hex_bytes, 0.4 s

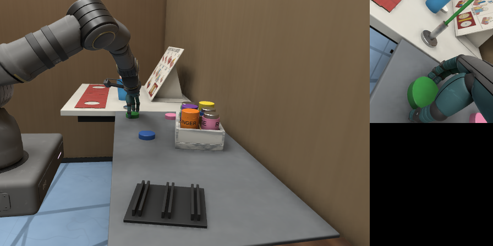R -187 278 1011, -1 100 0, 10 0 99, 58, tips 13 4 105, 18 75 106, 4 74 105. Base. Camera 293, 2 29 96, 100 -7 0

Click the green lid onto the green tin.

7FC7F88048008008007338038488007FF7B48007FE7A0800800800800
